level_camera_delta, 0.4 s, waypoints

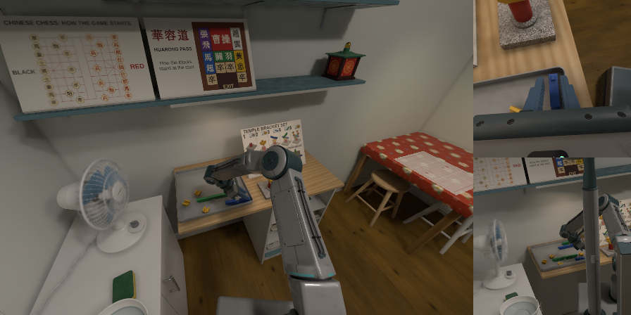R 42 686 593, 65 75 14, 20 0 -98, 23. Base. Camera 746, 0 60 80, 100 0 0

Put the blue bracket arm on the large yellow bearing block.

R498532500500500501500
